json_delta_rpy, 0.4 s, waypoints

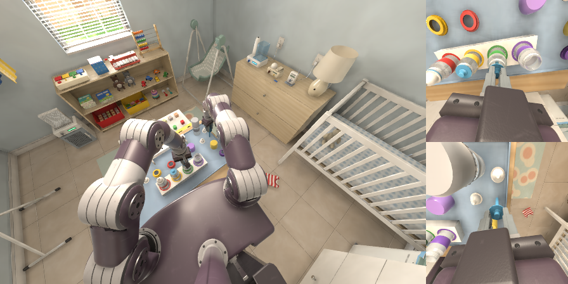R 556 -327 113, -1 1 -100, 31 -95 -1, 27. L 382 -65 162, 0 0 -100, -20 -98 0, 12. Base. Camera 1 -39 940, 45 -26 -85, -50 -87 0

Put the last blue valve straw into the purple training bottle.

{"right": {"position": {"x": -0.2, "y": -0.2, "z": 0.3}, "grip": 0.09}, "left": {"position": {"x": 0.0, "y": -0.2, "z": -12.7}, "rotation": {"roll": -0.2, "pitch": -0.2, "yaw": 0.0}, "grip": 0.10}, "base": {"forward": -0.2, "left": 0.1, "turn_left": 0.0}}
